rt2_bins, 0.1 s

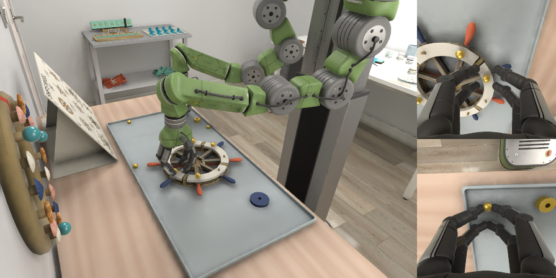R 372 -372 21, 0 0 -100, 1 100 0, 10, tips 18 -10 147, 18 16 147, -18 6 146, -18 -5 146. L 593 58 71, 0 0 -100, 100 0 0, 24, tips 19 20 146, 18 -20 147, -18 -20 147, -18 20 146. Base. Camera 881 723 630, -43 -72 -54, -87 50 3

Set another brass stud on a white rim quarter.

0 128 129 134 128 128 128 255 128 126 129 128 129 130 128 130 130 128 126 129 125 131 129 128 128 128 172 128 128 128 128 127 128 128 127 128 128 129 128 128 128 128
